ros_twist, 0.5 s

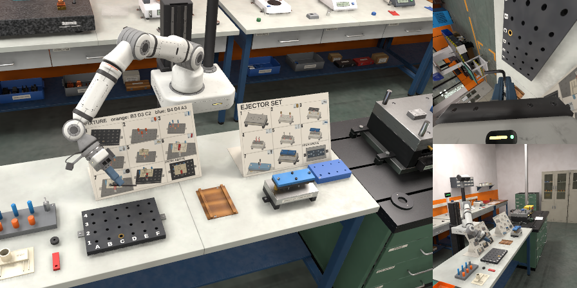R 620 -407 163, 58 51 -63, -67 -14 -73, 5. Base. Camera 1633 -515 1150, -71 31 -63, 34 94 8

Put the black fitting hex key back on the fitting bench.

twist: {linear: {x: -0.125, y: -0.204, z: 0.005}, angular: {x: 0.33, y: 0.35, z: -0.53}}
gripper: {position: 0.000}
cmd_vel: {linear: {x: 0.000, y: 0.000}, angular: {z: 0.000}}
